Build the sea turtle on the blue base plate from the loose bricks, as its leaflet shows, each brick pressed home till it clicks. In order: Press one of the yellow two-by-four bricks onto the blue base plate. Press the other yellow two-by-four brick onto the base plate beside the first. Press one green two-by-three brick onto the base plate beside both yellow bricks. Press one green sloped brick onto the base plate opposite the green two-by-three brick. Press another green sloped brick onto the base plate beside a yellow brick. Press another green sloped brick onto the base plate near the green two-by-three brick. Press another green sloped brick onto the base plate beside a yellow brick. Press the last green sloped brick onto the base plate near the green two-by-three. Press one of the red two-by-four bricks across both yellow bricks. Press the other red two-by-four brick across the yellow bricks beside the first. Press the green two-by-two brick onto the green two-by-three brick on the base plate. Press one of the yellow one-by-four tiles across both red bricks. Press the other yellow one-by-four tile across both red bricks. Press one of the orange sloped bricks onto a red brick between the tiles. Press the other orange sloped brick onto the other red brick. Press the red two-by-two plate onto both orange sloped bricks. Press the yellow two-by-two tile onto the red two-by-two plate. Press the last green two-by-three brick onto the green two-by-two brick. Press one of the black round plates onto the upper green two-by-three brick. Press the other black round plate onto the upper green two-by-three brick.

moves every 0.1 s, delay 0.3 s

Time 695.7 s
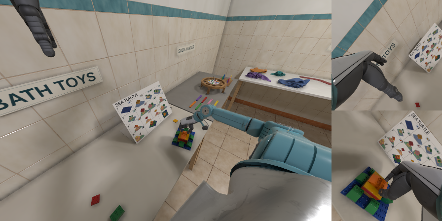C537 R530639372500600500407500536015t514526624i515567625m507545563e596576311 L437508316500600500563500423096t515512623i521394624m504394625e420503249

R500502500
R500502499
hold
R499502499
hold
R500502499
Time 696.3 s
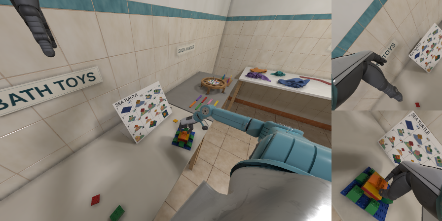C537 R530639372500600500407500536015t514526624i515567625m507545563e596576311 L437508316500600500563500423096t515512623i521394624m504394625e420503249

hold
R500503499
hold
Rt502513497
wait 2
R500501499500503501500
R500500499500505501500
R501501499
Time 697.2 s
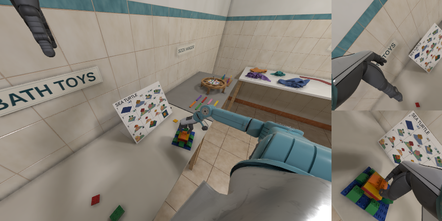C537 R530639372500600500407500536015t514526624i515567625m507545563e596576311 L437508316500600500563500423096t515512623i521394624m504394625e420503249

R501501499500501500500
R500502500
R498502501
hold
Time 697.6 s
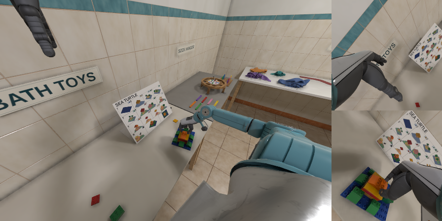C537 R530639372500600501408499540015t514526624i515567625m507545563e597575310 L437508316500600500563500423096t515512623i521394624m504394625e420503248

R500501500
R501499499t503513497
R500499499
R500500501
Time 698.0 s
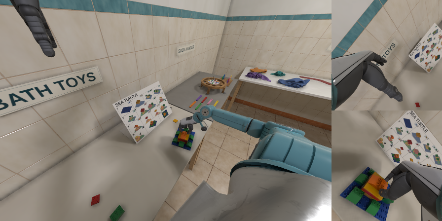C537 R530640372500600500408500540015t514526624i515567625m507545563e596576310 L437508316500600500563500423096t515512623i521394624m504394625e420503249

R500500502
R500500501
hold
R500501499
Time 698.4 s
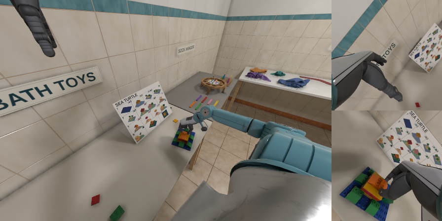C537 R530640372500600500408500540015t515526624i515567625m507545563e596576310 L437508316500600500563500423096t515512623i521394624m504394625e420503249

hold
hold
hold
hold
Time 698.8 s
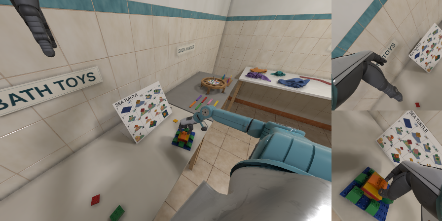C537 R530640372500600501408500540015t515526624i515567625m507545563e596576310 L437508316500600500563500423096t515512623i521394624m504394625e420503248

R500501500
hold
R500502501
hold
R500501500
R500501498
R500502499
hold
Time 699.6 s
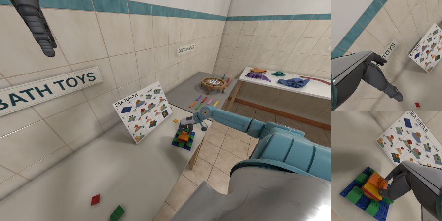C537 R530640372500600500408500540015t515526624i515567625m507545563e596576310 L437508316500600500563500423096t515512623i521394624m504394625e420503249

hold
R500502501
hold
hold
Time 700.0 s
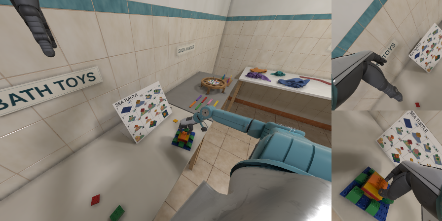C537 R530640372500600501408499540015t515526624i515567625m507545563e596576310 L437508316500600500563500423096t515512623i521394624m504394625e420503249

hold
R500506500t502523494i504478493
R500510500t503533487i506468486
R500512500t503534487
R500513500t503535486i505468485
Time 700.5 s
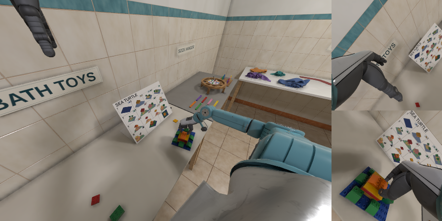C537 R530640372500600500408500540015t515526624i515567625m507545563e596576310 L437508316500600500563500423096t515512623i521394624m504394625e420503249

R501513500i506468486
hold
R501513499
hold
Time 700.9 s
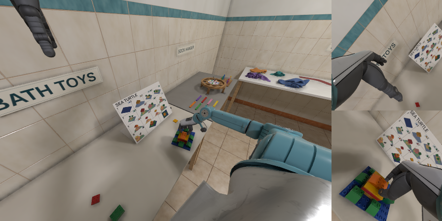C537 R529641373499600501408499540015t515526624i516565624m507545563e595577311 L437508316500600500563500423096t515512623i521394624m504394625e420503249

R501512499t502527491i504476491
R501507499t501510498i502491498
R501502499t500499500i500501500
R500501499t500499500
Rt500498500i500501500
Rt500498500i500501500
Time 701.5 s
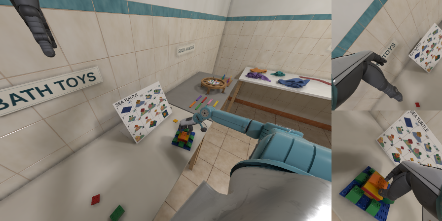C537 R530641373500600501408499540016t515525624i516566625m507545563e596577310 L437508316500600500563500423096t515512623i521394624m504394625e420503249

Rt500497500i500503500
Rt500497500
R501500500t500497500i500503500
R501497500t501497500
R500494501
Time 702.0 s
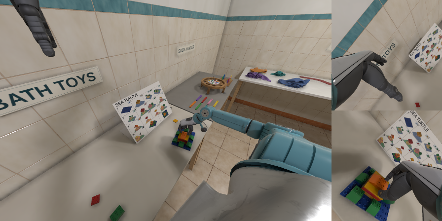C537 R530641372500600500408500540020t515522624i515569625m507545563e596577310 L437508316500600500563500423096t515512623i521394624m504394625e420503248

R499490501t500500501m500499504
R500489500i500501500m500499506
R500492500m499500506
R500496500t500501500m499500506
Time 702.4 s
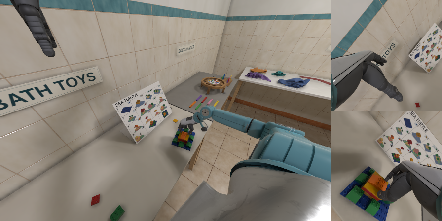C537 R530639372500600500408500540024t516519624i515571625m507545563e596576310 L437508316500600500563500423096t515512623i521394624m504394625e420503248

Rm500499505
Ri500501501m500500502
Rm500500502
hold
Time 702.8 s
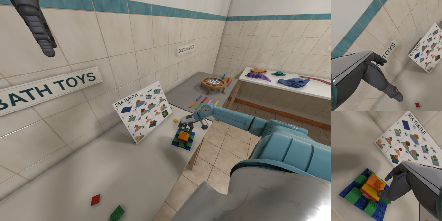C537 R530636372500600500408500540024t516520625i515572625m506544571e597574311 L437508316500600500563500423096t515512623i521394624m504394625e420503248

R500500500
Rt499497501i499504501
Rt499487501i499515501
Rt500476500i500524499
Rt500473498i500523498
Rt501480497i501517497
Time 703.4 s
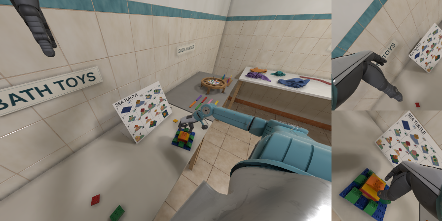C537 R530636372500600500408500540025t515519625i515575626m506544574e597574311 L437508316500600500563500423096t515512623i521394624m504394625e420503248

Rt500490498
Rt500496499
hold
hold
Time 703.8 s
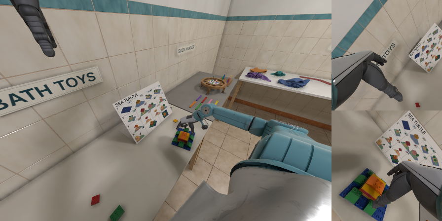C537 R530636372500600500408500540067t515492624i515603625m506544574e597574310 L437508316500600500563500423096t515512623i521394624m504394625e420503248

R492495494500499500500t500502501i500496501
R482491486500497500500t500508502i500491501
R468491475500494500500t500512501i500489500
R456493466500491500500t500513501
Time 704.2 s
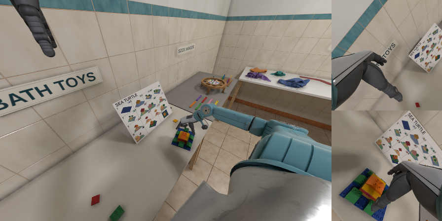C537 R529636372500600500408500540071t515488623i515603625m506544574e597574310 L437508316500600500563500423096t515512623i521394624m504394625e420503248

R450496461500489500500i500497497
R449498461500489500500i499494490
R450499461499490500500t500501497i500489482
R450499461499490500500t500505493i501490485
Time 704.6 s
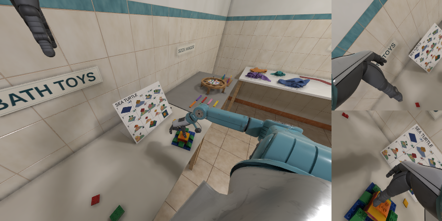C537 R514633360500600501405500530050t515501626i516590626m506544574e595575312 L437508316500600500563500423096t515512623i521394624m504394625e420503248

R450500461500489501500t500509486i500498493
R450501461500489501500t500510484i500498498
R450501461499490500500t500508490i500501499
R449501461500490500500t500503502i501493497m500500499
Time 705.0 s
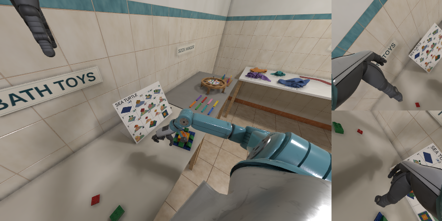C537 R492632343501600500401500515038t516507621i516578609m506544574e584585314 L437508316500600500563500423096t515512623i521394624m504394625e420503248

R450503461500490501500t500498502i500499499m500500501
R450503461500490501500t500501499i500499500
R450504462500490500500t501509495i501495499m500500498
R450505462500490500500t501502495i500501500m500499500
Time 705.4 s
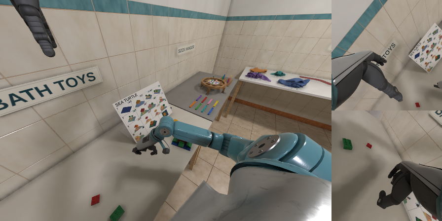C537 R470633326500600501400500499028t516516612i516575607m506544573e566596315 L437508316500600500563500423096t515512623i521394624m504394625e420503248

R450506461500490500500t500498500i500499500m500499500
R451506461500490500500t500497499i499503501m500500501
R451508462500489501500
R452511463500489501500
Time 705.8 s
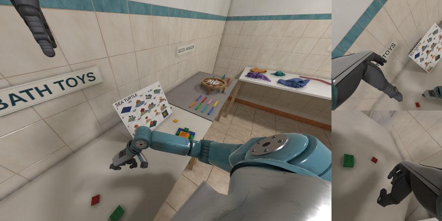C537 R445635307501600500402501482025t516519607i517574607m506543574e538602311 L437508316500600500563500423096t515512623i521394624m504394625e420503248

R458514467499491501500i500501500
R466516473499493501500
R478516483500496501500
R489513492
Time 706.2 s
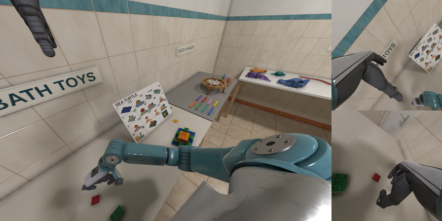C537 R427639293501600501405501468027t516518607i516575607m506543574e522602306 L437508316500600500563500423096t515512623i521394624m504394625e420503248

R497508498
hold
hold
hold
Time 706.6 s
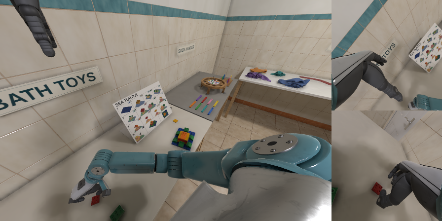C537 R419645286500600500407500464027t517518607i516576607m506543574e511601300 L437508316500600500563500423096t515512623i521394624m504394625e420503248

R500500500
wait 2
R499508501
R498516502
R498521502
R498521502500501500500
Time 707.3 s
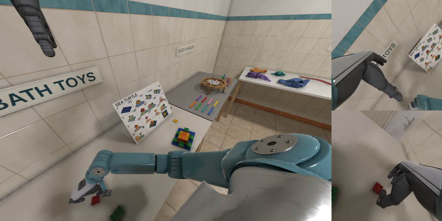C537 R419646286500600500407500464027t517518607i516576607m506543574e512601300 L437508316500600500563500423096t515512623i521394624m504394625e420503248

R499519501
R500515500500500500500
R500510500
R500507500
